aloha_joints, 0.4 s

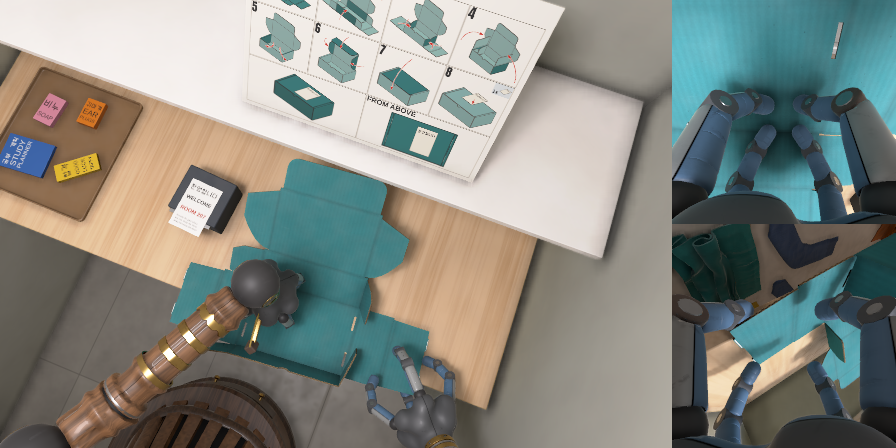R joints 65 -1 -21 88 45 -86 -84, 551 -415 36, 52 48 -71, 58 41 70, 100, tips 0 -60 179, 60 0 179, 0 60 179, -60 0 179. L joints -45 24 19 67 -8 -90 -10, 604 -98 21, -1 1 -100, -79 61 1, 38, tips 0 29 179, 28 -1 179, 0 -28 179, -29 0 179. Torso joints 564. Base. Camera 573 -262 1134, 21 8 -97, 35 -94 0
[-0.789, 0.415, 0.337, 1.167, -0.135, -1.569, -0.176, 0.19, 0.000, 0.029, 0.179, 0.028, -0.001, 0.179, 0.000, -0.028, 0.179, -0.029, 0.000, 0.179, 1.136, -0.013, -0.371, 1.544, 0.779, -1.499, -1.464, 0.51, 0.000, -0.060, 0.179, 0.060, 0.000, 0.179, 0.000, 0.060, 0.179, -0.060, 0.000, 0.179, 0.564, 0.000, 0.000, 0.000]

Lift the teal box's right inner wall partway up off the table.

[-0.788, 0.409, 0.338, 1.144, -0.133, -1.533, -0.176, 0.21, 0.000, 0.029, 0.180, 0.033, 0.000, 0.181, -0.002, -0.032, 0.181, -0.029, 0.001, 0.179, 1.108, -0.031, -0.363, 1.748, 0.795, -1.632, -1.333, 0.51, 0.000, -0.059, 0.178, 0.060, 0.000, 0.179, 0.000, 0.060, 0.179, -0.060, 0.000, 0.179, 0.563, 0.000, 0.000, 0.000]
